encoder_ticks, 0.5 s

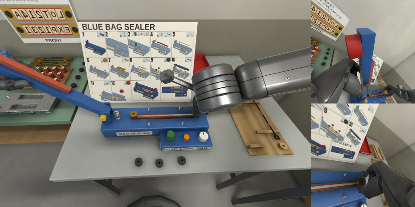R joints 130 39 -111 134 -105 94 -54, 420 -165 88, 0 1 -100, 83 -56 0, 9, tips 14 30 125, 16 63 125, 7 44 67, -10 40 59, -21 39 54. L joints 98 97 -83 117 164 -36 11, 432 269 243, -3 -99 -17, -100 3 0, 16, tips 15 -25 124, 15 -66 126, 6 -45 62, -10 -43 55, -22 -41 51. Torso joints 171. Base. Head -4 40. Camera 166 -4 446, 63 -6 -77, -7 -100 1
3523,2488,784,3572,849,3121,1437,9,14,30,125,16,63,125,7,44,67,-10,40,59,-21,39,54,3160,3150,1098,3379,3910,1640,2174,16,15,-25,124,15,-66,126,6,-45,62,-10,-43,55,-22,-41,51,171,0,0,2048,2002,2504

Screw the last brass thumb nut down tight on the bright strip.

3551,2293,682,3276,1285,3221,2014,0,17,42,121,16,53,122,7,45,63,-10,41,57,-21,41,51,3160,3149,1100,3380,3908,1641,2177,1,18,-40,120,17,-51,122,6,-45,62,-10,-43,55,-21,-41,51,172,0,0,2048,2002,2503
